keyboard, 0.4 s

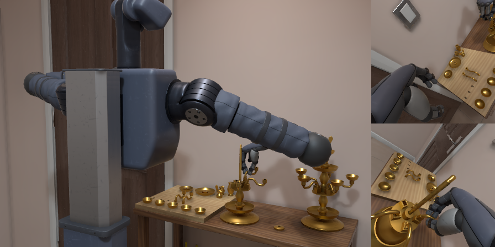R 240 350 1434, -8 99 12, -65 -14 75, 3, tips 15 38 124, 24 55 125, 7 55 125, -10 43 56, -22 42 51. L -175 185 1587, 0 100 0, -84 0 -54, 47, tips 15 -16 124, 24 -78 126, 7 -77 125, -10 -40 66, -22 -39 59. Base. Camera 529, 0 12 99, 100 0 0

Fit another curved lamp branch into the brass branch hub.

R> d1 f11 e1 x3 L> x1
